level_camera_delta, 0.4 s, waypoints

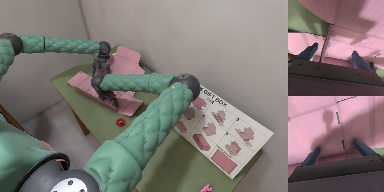R -237 942 772, 11 98 17, 84 0 -55, 110. L -322 914 955, -23 89 -39, 85 -1 -53, 110. Base. Camera 959, -2 76 65, 100 2 0

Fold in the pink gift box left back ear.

R501510500500500500501 L497523496494500504500 B500500500
